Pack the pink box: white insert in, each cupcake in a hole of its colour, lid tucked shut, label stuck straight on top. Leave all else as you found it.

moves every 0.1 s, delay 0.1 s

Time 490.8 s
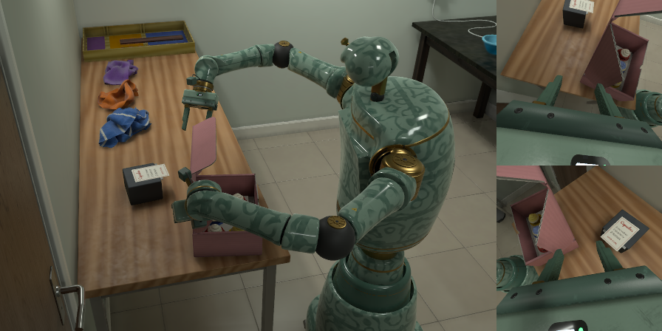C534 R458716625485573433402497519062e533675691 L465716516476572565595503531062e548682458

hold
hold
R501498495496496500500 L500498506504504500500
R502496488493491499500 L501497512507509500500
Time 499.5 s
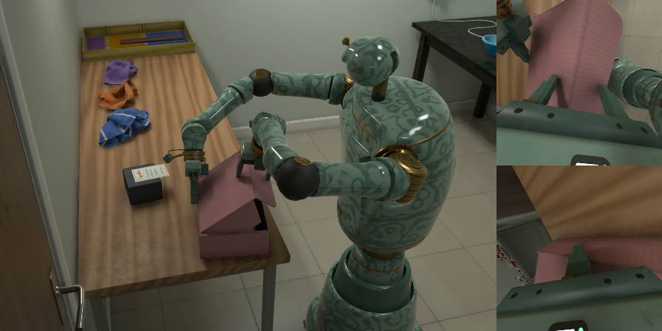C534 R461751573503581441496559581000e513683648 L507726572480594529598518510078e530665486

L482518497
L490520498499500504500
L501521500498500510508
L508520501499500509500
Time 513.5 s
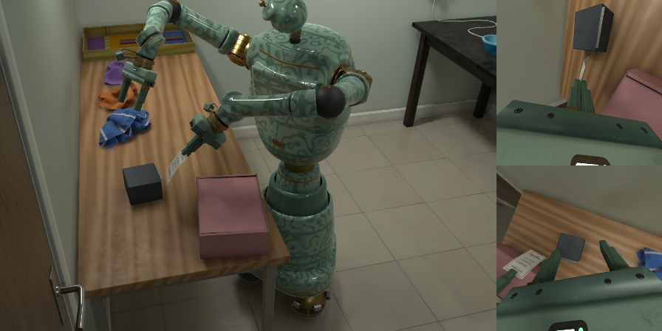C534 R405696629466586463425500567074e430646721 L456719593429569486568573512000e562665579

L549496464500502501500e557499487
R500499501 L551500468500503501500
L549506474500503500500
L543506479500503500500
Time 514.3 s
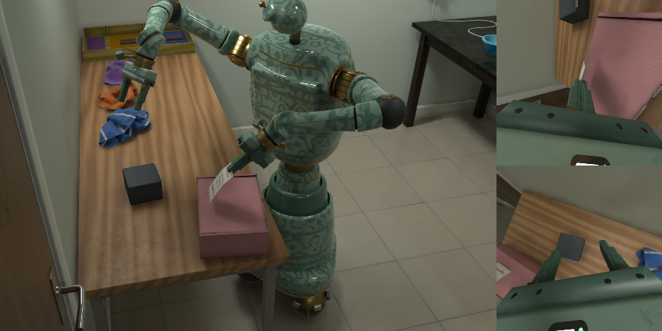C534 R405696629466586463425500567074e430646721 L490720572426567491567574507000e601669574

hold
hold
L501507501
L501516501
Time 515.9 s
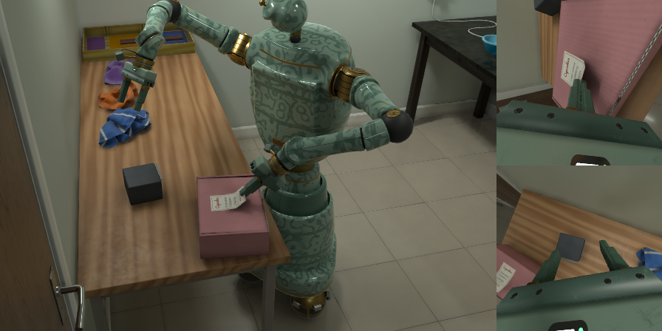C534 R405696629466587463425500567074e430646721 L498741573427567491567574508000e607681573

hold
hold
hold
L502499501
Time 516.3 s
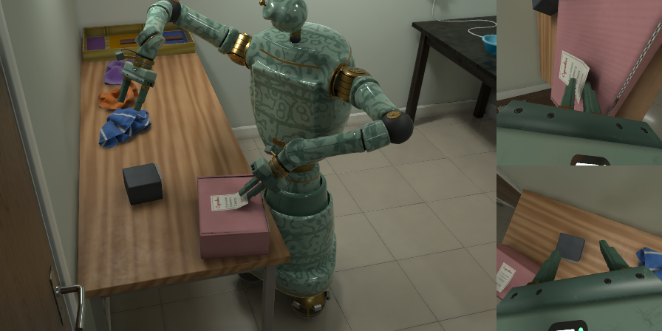C534 R405696629466586463425500567074e430646721 L499743573427567491567574508018e608681573

L509499501
L518498502
L524495504
L524491504
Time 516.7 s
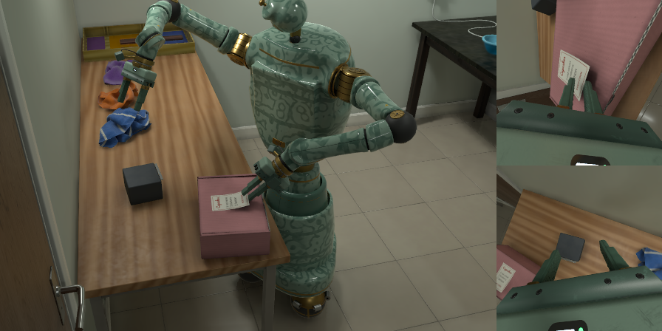C534 R405696629466587463425500567074e430646721 L503742573427567491567574508018e611681574

L519485502
L512482501
L505488501
L501495501
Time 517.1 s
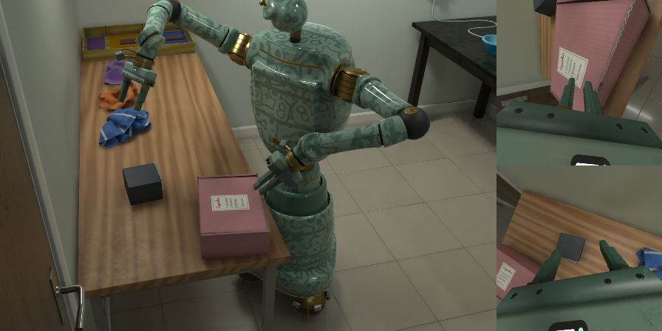C534 R405696629466586463425500567074e430646721 L510738574427567491567574508018e620679578

hold
hold
L490501500500500500482
L479502498
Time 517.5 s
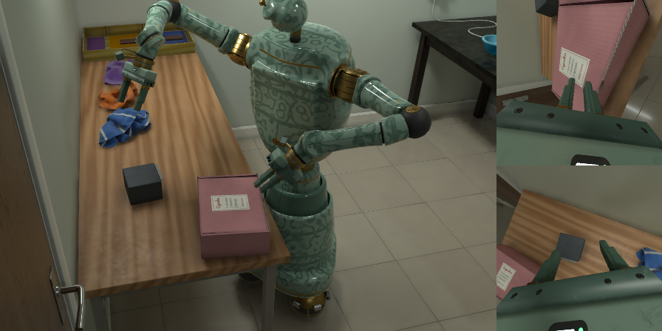C534 R405696629466586463425500567074e430646721 L511736574427567491567574508018e621679578

L466504496e464497488
L459505495e456496489
L456505495
L457504496500501501500
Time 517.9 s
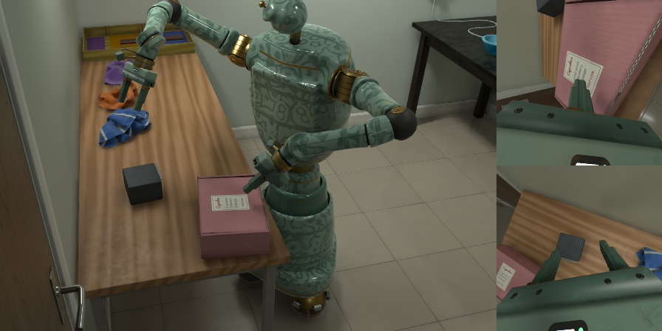C534 R405697629466587463425500567074e430646721 L498738572427568491567573508000e607678573

L464511497
L469512496
L475513497
L481511498
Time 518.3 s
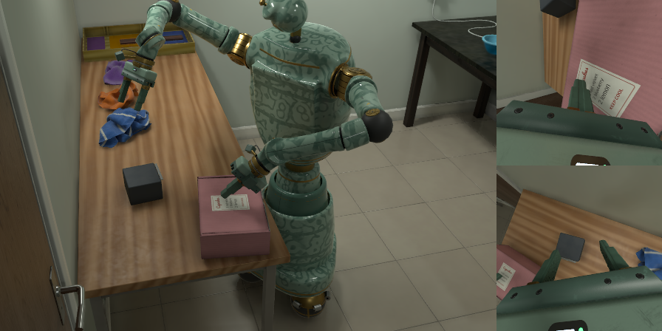C534 R405696629466586463425500567074e430646721 L484741571427568492567574507000e591680572

L490506499
L497502500
hold
hold
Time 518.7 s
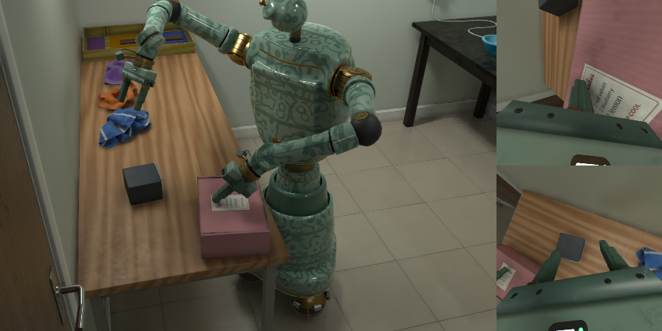C534 R405696629466586463425500567074e430646721 L477745570427567492567574507000e585682572

hold
hold
L501502500499500500500
L501504500
L500504500
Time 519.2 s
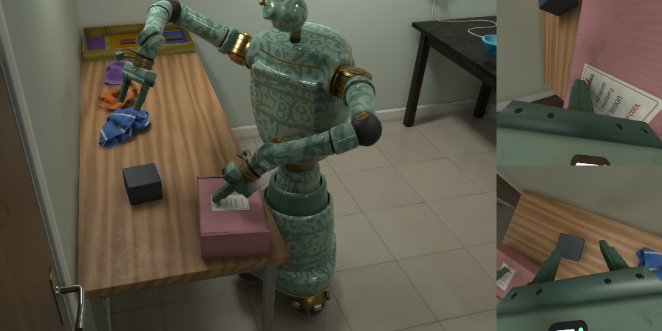C534 R405696629466586463425500567074e430646721 L477745570427567492567574507000e585682572

L500504500
L500506500
L500500500
hold
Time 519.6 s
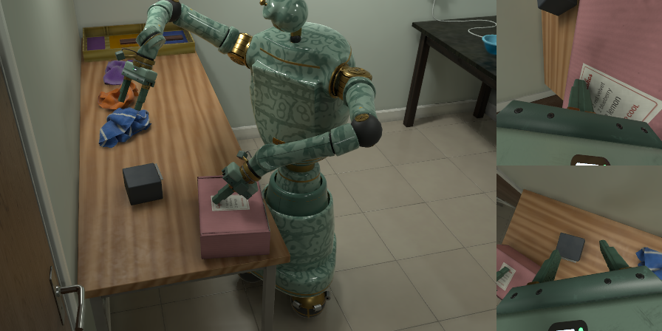C534 R406696629466586463425500567074e430646721 L477746570426567491566575506000e586683572

hold
hold
hold
hold
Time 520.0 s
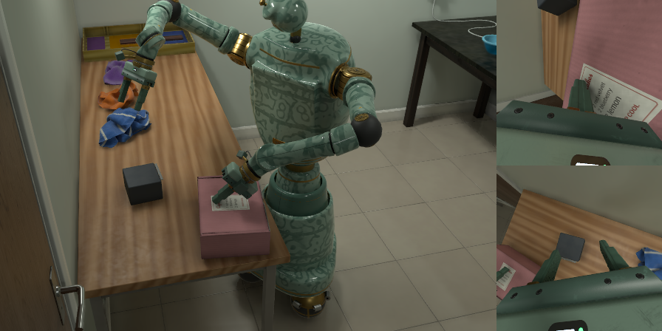C534 R405696629466586463425500567074e430646721 L477746570426567491567574507000e585683572

L509495501
L518492502
L523498503
L521506503
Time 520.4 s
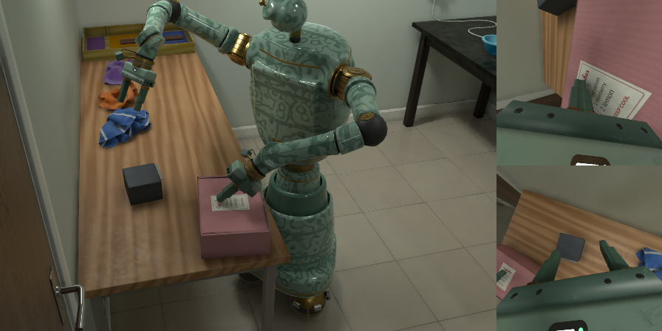C534 R405696629466586463425500567074e430646721 L482744570426567491567574507000e589682571

L513507502
L506502501
L510496502
L519492503
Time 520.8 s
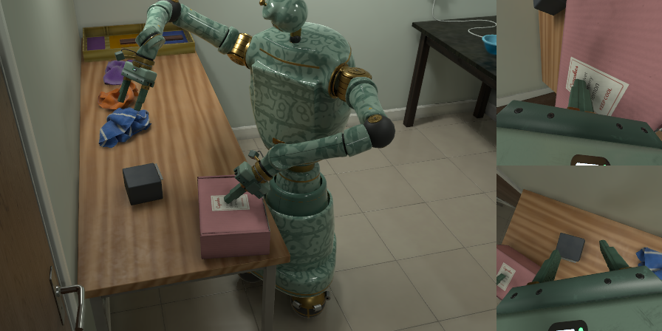C534 R405696629466587463425500567074e430646721 L487746571426567491567574507000e595683571

L523497502
L521506502
L513507502
L505501501
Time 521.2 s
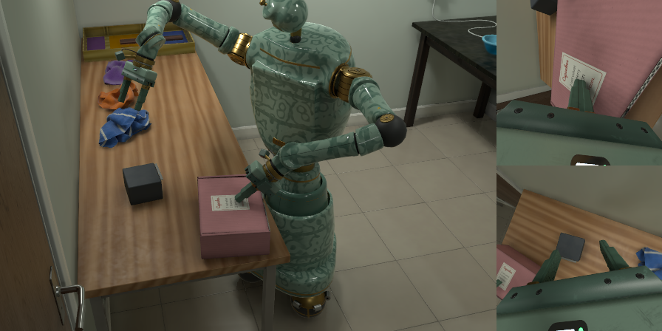C534 R405696629466586463425500567074e430646721 L495745572426567491567574507000e603683572

L503489501
L505477501
L510467502e513479504
L512465502
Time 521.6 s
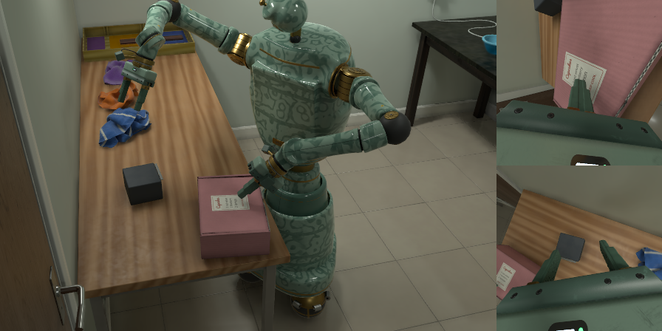C534 R405696629466586463425500567074e430646721 L497740572426567491567574507000e606681573

L509476502
hold
L500499500
hold
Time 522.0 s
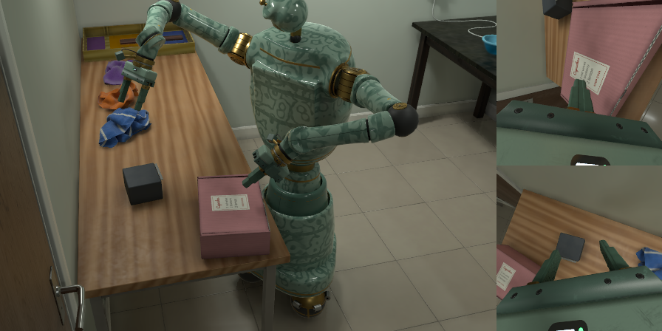C534 R405696629466586463425500567074e430646721 L500732573427567491567574507000e610676575

L501498499500500500540
L505495494500500500540
L510491486500500500540
L518486476500500500534
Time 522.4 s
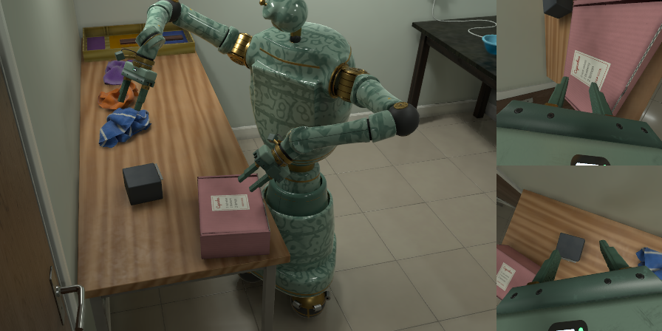C534 R405696629466586463425500567074e430646721 L501731571427567491567574507054e611675575

L523481468
L525479465
L524479467
L519483474
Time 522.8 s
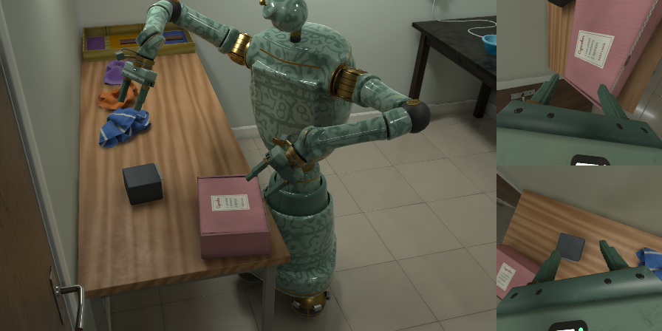C534 R405696629466586463425500567074e430646721 L510724558426567491567574507074e620674578

L513489483
L506494491
hold
hold
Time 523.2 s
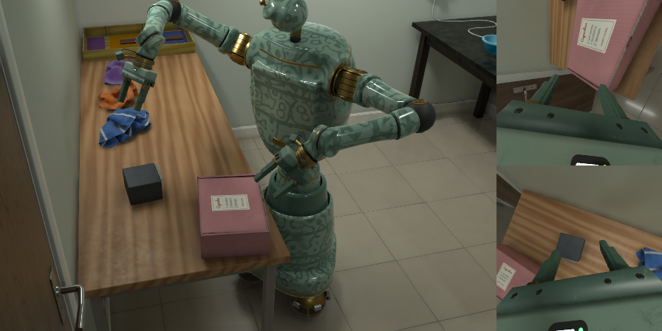C534 R405696629466586463425500567074e430646721 L515720552427567492567574507074e624675579

hold
hold
hold
hold
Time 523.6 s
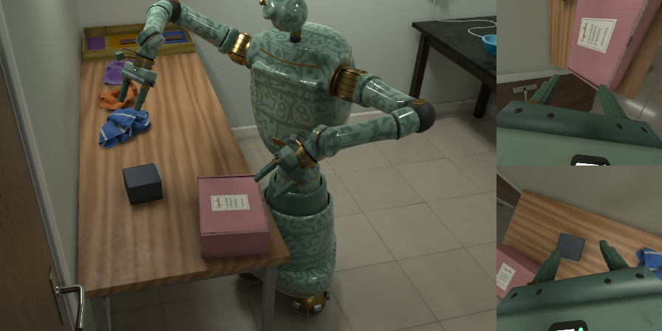C534 R405696629466586463425500567074e430646721 L515720552427567491567574507074e624675579

hold
hold
hold
hold
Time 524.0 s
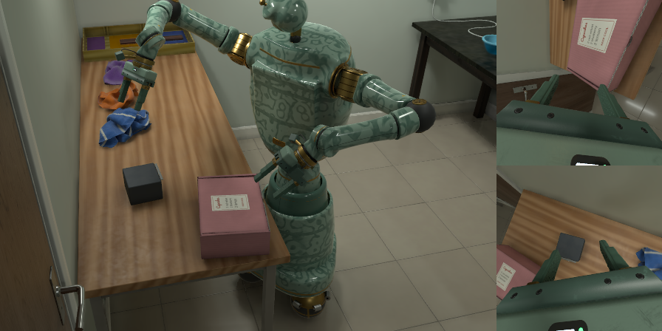C534 R405696629466586463425500567074e430646721 L515720552427567491567574507074e624675579

done
